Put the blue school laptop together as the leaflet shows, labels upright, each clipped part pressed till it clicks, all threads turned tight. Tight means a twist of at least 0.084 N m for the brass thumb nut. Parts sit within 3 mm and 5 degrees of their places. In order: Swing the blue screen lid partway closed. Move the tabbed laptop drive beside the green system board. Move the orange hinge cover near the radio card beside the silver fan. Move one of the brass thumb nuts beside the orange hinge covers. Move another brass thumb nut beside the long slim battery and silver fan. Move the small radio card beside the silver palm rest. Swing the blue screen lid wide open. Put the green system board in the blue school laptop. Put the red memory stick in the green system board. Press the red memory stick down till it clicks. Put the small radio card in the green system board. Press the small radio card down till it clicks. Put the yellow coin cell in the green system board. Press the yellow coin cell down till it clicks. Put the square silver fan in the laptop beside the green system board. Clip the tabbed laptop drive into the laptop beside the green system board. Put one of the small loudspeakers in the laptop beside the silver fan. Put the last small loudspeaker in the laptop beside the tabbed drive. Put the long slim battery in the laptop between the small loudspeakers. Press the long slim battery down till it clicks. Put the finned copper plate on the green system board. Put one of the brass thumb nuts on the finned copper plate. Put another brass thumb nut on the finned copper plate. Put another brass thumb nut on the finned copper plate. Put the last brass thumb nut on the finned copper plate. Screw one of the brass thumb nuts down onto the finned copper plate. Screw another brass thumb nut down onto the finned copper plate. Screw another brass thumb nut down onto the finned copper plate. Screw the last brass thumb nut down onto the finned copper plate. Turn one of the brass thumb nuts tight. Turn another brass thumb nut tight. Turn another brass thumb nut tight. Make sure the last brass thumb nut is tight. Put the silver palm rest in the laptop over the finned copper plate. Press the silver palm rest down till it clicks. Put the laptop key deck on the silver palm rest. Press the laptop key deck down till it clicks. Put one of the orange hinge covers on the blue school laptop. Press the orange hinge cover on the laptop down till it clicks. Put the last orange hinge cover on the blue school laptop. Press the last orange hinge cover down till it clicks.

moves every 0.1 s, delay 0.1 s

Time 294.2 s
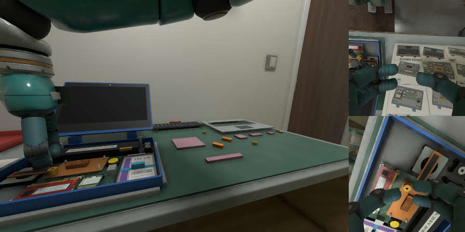C510 R444528292500600500429500570015t500484630i512515630m488516630e517454303 L400478267499600500404499474025t500522629i512480631m488480630e368445205

R505494503500501500500t500498500i500502500m500501500
R510487508500502500500
R518478514500504500500m500501500
R526473519500506500500e526481509
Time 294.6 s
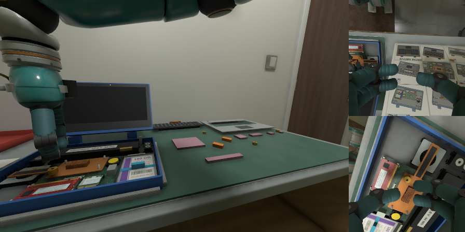C510 R449523296500600500431500573018t500482630i512517630m488516631e522451305 L400478267500600500404499474025t500522629i512480631m488480630e368445205

R530469523500507500500e532479509
R532467524500507499500e533480508
R532466524500507499500e532482505
R532466524499507500500e533484504
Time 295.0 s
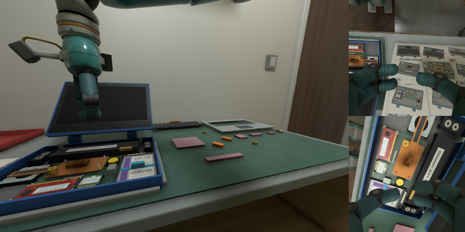C510 R462508306500600501440500580018t500482630i512517630m488517631e536442309 L400478267499600500404499474025t500522629i512480631m488480630e368445205

R532467524499507500500e532485502
R532466524500507500500e531485500
R532468524500507499500e530486498
R533469525500508499500
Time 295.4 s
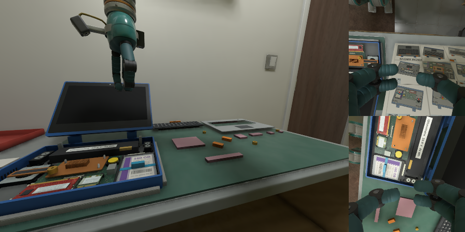C510 R476494317500600500448500586018t500482630i512517630m488517631e551436309 L400478267499600500404499474025t500522629i512480631m488480630e368445205

R536477528500508499500
R538486529500508500500
R539502530500509500500
R539515529500509499500e530507500
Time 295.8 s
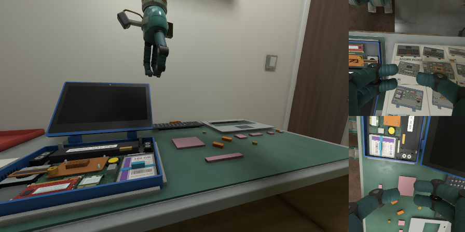C510 R492488330500600500460500592018t500482630i512517630m488517631e564435309 L400478267500600500404499474025t500522629i512480631m488480630e368445205

R536526527500508499500
R533531525500507500500
R533534524500507500500
R533533525501507500500
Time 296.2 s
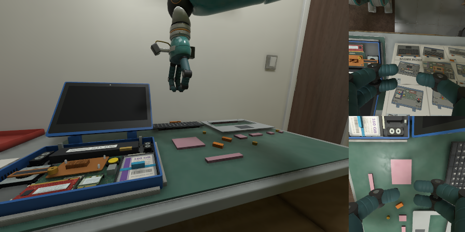C510 R507501341500600500471500596018t500482630i512517630m488517631e575442310 L400478267500600500404499474025t500522629i512480631m488480630e368445205

R532533524500507499500
R532533524500507499500e514513500
R533534525501508500500
R532533524501507500500
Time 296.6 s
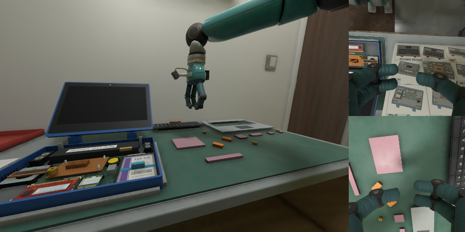C510 R521515352500600500482500598018t500482630i512517630m488517631e582449310 L400478267500600500404499474025t500522629i512480631m488480630e368445205

R531532522500507500500
R527528520500506500500
R517524513
R508518506501501500500
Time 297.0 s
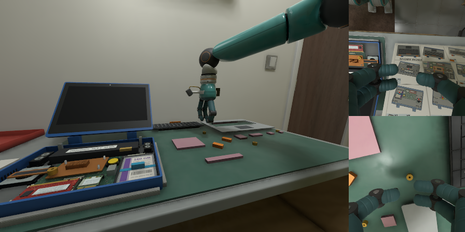C510 R532528360500600499490501599018t500482630i512517630m488517631e586456311 L400478267499600500404499474025t500522629i512480631m488480630e368445205

R502510501
hold
R500500500
hold
R499500500
R498504499
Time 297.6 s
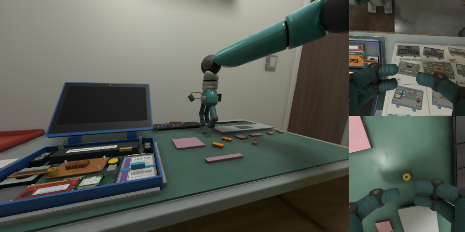C510 R533531361500600500490500600018t500482630i512517630m488517631e586457311 L400478267499600500404499474025t500522629i512480631m488480630e368445205

R497508498500501500500
R496509498
R497508499499500500500e495500502
R498505499
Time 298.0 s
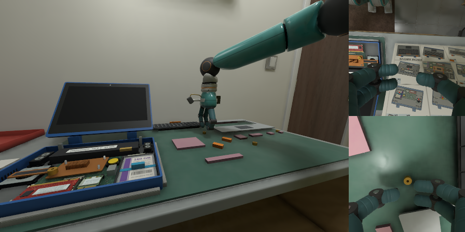C510 R531534360500600500491500600018t500482630i512517630m488517631e585458311 L400478267499600500404499474025t500522629i512480631m488480630e368445205

R499501500
hold
hold
R500501500
R500503500
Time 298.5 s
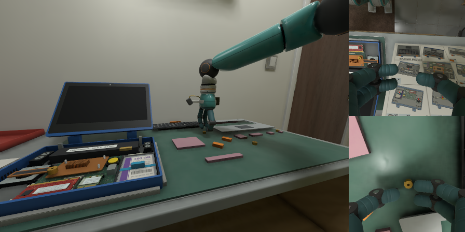C510 R531534360500600499491501600018t500482630i512517630m488517631e584458311 L400478267499600500404499474025t500522629i512480631m488480630e368445205

R500504500
R501505500
R501505500
R500506500
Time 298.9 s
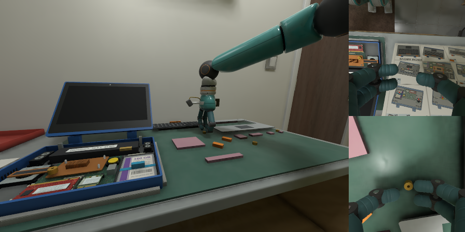C510 R531536360500600499491501600018t500482630i512517630m488517631e584459312 L400478267499600500404499474025t500522629i512480631m488480630e368445205

R500506500
R500505499
R500505499
R500505500501500500500
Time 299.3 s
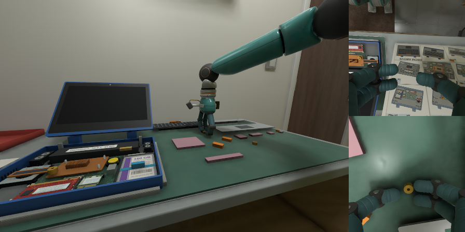C510 R531538360500600499491501600018t500482629i512517630m488517630e584460312 L400478267499600500404499474025t500522629i512480631m488480630e368445205

R500500500500500500500
Ri500500501
hold
hold
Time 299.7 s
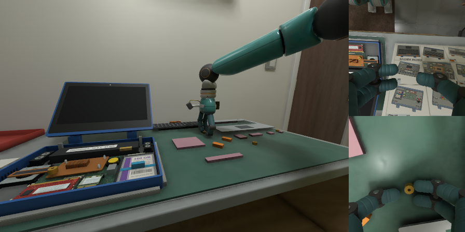C510 R531538360500600499491501600018t500482629i512517631m488517630e584460312 L400478267499600500404499474025t500522629i512480631m488480630e368445205

R500500500
hold
Rt500505500i500495500m500495500
R500501500
R500502500t500505500i500495500m500495500
Rt500504500i500495500m500495500
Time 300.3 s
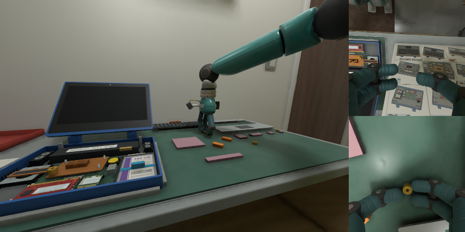C510 R531538360500600499491501600010t500486629i512513631m488512630e584460312 L400478267499600500404499474025t500522629i512480631m488480630e368445205

R500503500i500495500m500495500
Rt500498500i500499500m500495500
Ri500501500m500495500
R500502499t500500499i500499499m500500499
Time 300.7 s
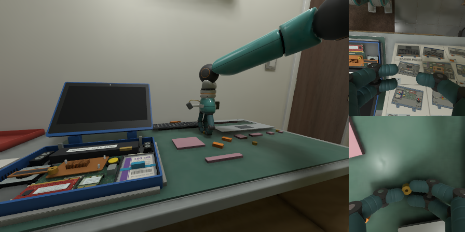C510 R531538360500600500491500600006t500486629i512512630m488507630e584460312 L400478267499600500404499474025t500522629i512480631m488480630e368445205

Rt500503499i500497499m500500499
Rt500504499
hold
R501502500
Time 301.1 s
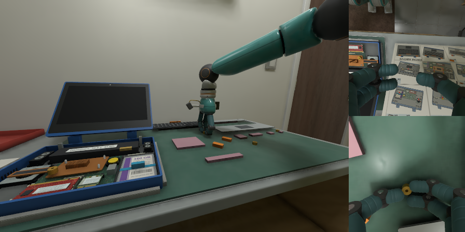C510 R531538360500600499491501600004t500488629i512512630m488507629e584460312 L400478267499600500404499474025t500522629i512480631m488480630e368445205

Rm500499500
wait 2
R500492500500499500500
R500483498500495499500
R497478494500483500500
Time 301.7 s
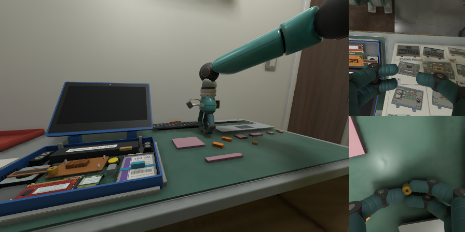C510 R531536360500600499489501599004t500488629i512512631m488506629e584459312 L400478267499600500404499474025t500522629i512480631m488480630e368445205

R494480489500471500500
R493485486500464500500
R493492486500461500500e503494498
R494498486499460499500e502495498
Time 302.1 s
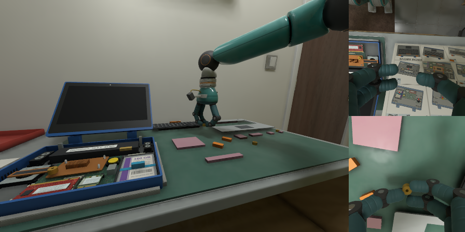C510 R529528354500600500441500581004t500488629i512512631m488506629e587455310 L400478267499600500404499474025t500522629i512480631m488480630e368445205

R493499485499460499500
R493499485499460500500
R493500486500460500500
R493501486500460500500
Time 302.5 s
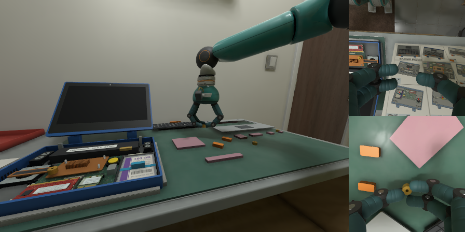C510 R526528348501600500405501532004t500488629i512512631m488506629e588455310 L400478267499600500404499474025t500522629i512480631m488480630e368445205

R492501486499459500500e500500500
R491500487499459500500i500496498e499498500
R490500488500459500500e497499501
R490500488500460500500
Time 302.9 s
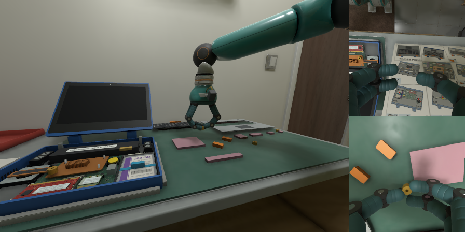C510 R522528342501600500405501470004t500488629i512512631m488506629e588455310 L400478267499600500404499474025t500522629i512480631m488480630e368445205

R490500488499460500500
R489501489499459500500
R488501489500459500500e495500502
R488500490500459500500
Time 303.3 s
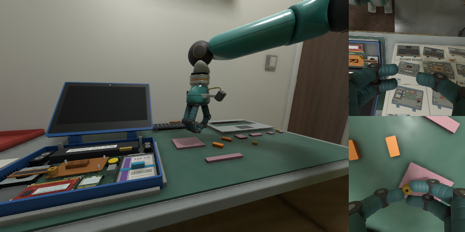C510 R518529337500600500439500420004t500488629i512512631m488506629e586456311 L400478267499600500404499474025t500522629i512480631m488480630e368445205

R487499491500459500500
R487500491500459500500
R486500492499460500500e491500503
R486500492499460500500
